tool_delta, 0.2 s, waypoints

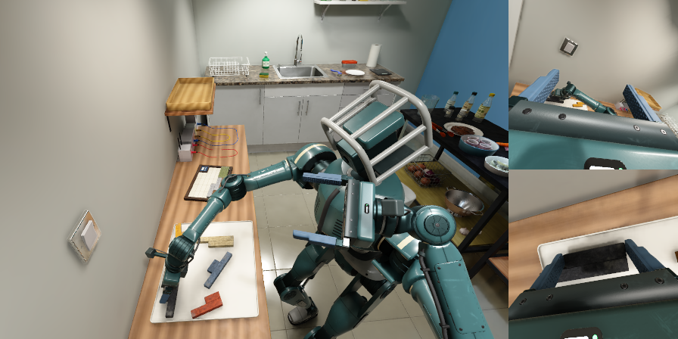R -299 841 462, -40 92 -3, -8 0 100, 103. L 99 343 347, -96 7 29, 24 -39 89, 110. Base. Camera 880, 0 60 80, 100 -1 0

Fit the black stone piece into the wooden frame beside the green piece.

R507515477500500500491 L500500500 B500500500
